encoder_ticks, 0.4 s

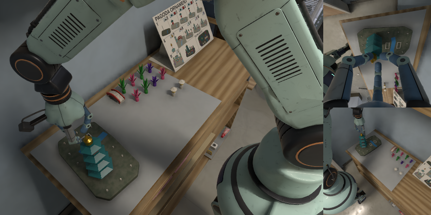R joints -28 31 96 -2 50 67, 468 244 1016, 1 0 -100, 79 -62 0, 19, tips 0 -19 147, 15 7 146, -13 11 147. Torso joints 322. Base. Camera 73 374 1516, 40 -52 -75, -79 -61 0
1734,2396,3137,2021,2617,2814,19,0,-19,147,15,7,146,-13,11,147,322,0,0,2048

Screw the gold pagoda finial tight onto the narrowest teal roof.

1739,2363,3175,2025,2611,2264,36,0,-26,147,23,13,147,-23,13,147,322,0,0,2048
